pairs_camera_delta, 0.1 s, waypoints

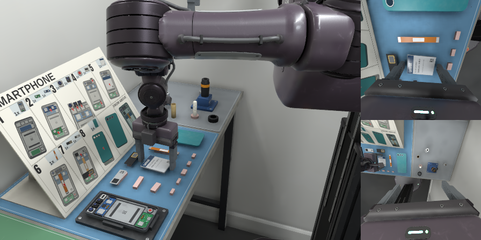R 41 -343 970, 1 88 48, 17 -48 86, 110. L -65 111 887, 0 88 48, 92 19 -36, 85. Base. Camera 548, -1 -88 -48

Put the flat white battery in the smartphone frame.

R: position x=+0 y=+0 z=+0 rotation rx=+0.1 ry=+0.0 rz=+0.0 | L: position x=+0 y=-1 z=+0 rotation rx=-0.3 ry=+0.0 rz=+0.3 grip=-15 | base forward=+0 left=-1 turn_left=+0.0
